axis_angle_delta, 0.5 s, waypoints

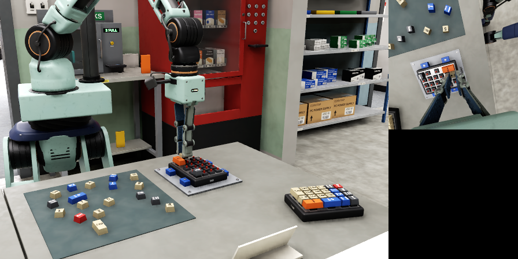R 470 263 60, 1 0 -100, -99 -13 -1, 14. Camera 1341 -91 385, -88 38 -28, 40 92 0

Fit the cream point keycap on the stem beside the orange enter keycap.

position: 0.0 0.1 -1.4; rotation: 0.06 -0.36 0.93 0.1; gripper: 0.5
